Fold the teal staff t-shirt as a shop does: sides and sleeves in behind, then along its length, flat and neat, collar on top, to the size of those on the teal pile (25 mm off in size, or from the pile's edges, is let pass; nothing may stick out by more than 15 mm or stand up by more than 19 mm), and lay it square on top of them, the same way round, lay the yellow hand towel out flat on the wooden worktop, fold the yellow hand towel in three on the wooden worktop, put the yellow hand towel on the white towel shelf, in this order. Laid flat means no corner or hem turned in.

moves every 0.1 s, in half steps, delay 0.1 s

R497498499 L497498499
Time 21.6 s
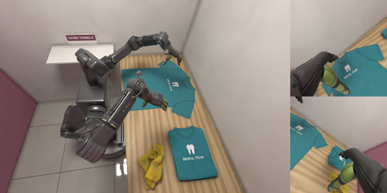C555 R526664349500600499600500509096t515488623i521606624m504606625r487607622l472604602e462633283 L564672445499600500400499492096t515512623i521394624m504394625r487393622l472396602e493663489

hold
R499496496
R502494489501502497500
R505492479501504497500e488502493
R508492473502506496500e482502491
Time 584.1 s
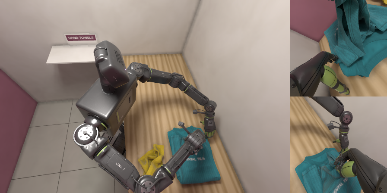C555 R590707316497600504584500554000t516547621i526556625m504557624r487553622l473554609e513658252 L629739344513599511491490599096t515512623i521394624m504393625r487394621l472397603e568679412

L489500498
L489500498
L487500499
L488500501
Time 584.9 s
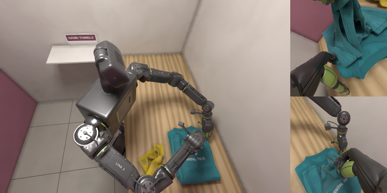C555 R590707316497600504584500554000t516547621i526556625m504557624r487553622l473554609e513658252 L625740343513599511491490599096t515512623i521394624m504393625r487394621l472397603e567680415

hold
Li501499500
hold
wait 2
R494502502 L497492499
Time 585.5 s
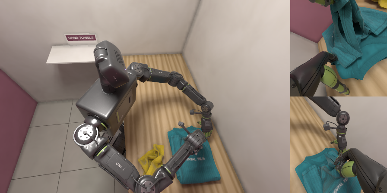C555 R590707316497600504584500554000t516547621i526556625m504557624r487553622l473554609e513658252 L624740343513599511491490599096t515512623i521395624m504394625r487394621l472397603e566680415

R495506506500502500500 L497482499501500502500
R492512510 L500472500502500503500
R489516515502502499500 L501468502
R486520519502504499500 L499468503501500504500i500499500
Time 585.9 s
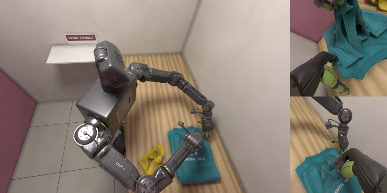C555 R589710319497600504585500553000t516547621i526556625m504557624r487553622l473554609e513660252 L625736343511599512491489599096t515512623i522395624m504394625r487394621l472397603e567678415

R487522521501504497500 L499468506501500504500
R485524525501504497500 L497474507501500504500
R485526525500504500500 L495480511499500506500
R486526526500504500500 L492484513500500507500
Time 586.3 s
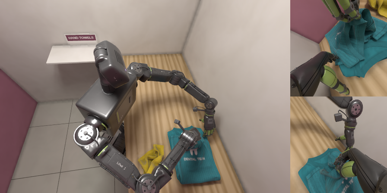C555 R587715323498600505586499550000t516547621i526556625m504557624r487553622l473554609e514663254 L625731345508599512492489599096t515512623i522394624m504394625r487394621l472397603e568676416

R486524526500504500500 L491486516
R484524526500504500500 L490488517499500506500
R484524526500506500500 L488488518499500506500
R485524525 L486490519500498507500
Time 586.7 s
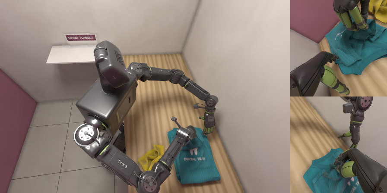C555 R584721329498600505588500547000t516547621i526556625m504557624r487553622l473554609e515667257 L623729349503599511492489599096t515512623i522394624m504394625r487394621l472397603e567675419

R484524526502504499500 L487490521500498507500
R484524526502504499500e506514515 L489490522500500507500
R484524526500504500500 L486490522500500507500
R485524525500504500500 L486492519500500507500
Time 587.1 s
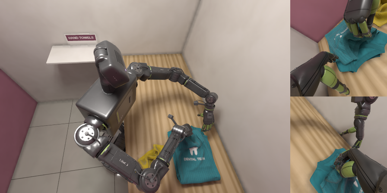C555 R582727335499600505590499544000t516547621i526556625m504557624r487553622l473554609e516670260 L621727353498599511492489599096t515512623i522394624m504394625r487394621l472397603e567674423

R484526523500504500500 L487494516499500506500
R486526522 L486496507499500506500
R487526521499502498500 L486498500
R490524517 L487500499
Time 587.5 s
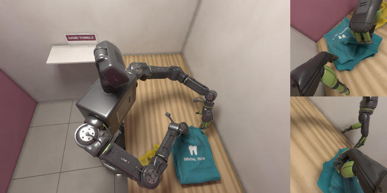C555 R579733340498600505591499542000t516547621i526556625m504557624r487553622l473554609e517675264 L618726356494599510493489599096t515512623i522394624m504394625r487394621l472397603e566674425

R490522514 L489500498
R492516513 L489500498
R493510507
R495504503 L494498499
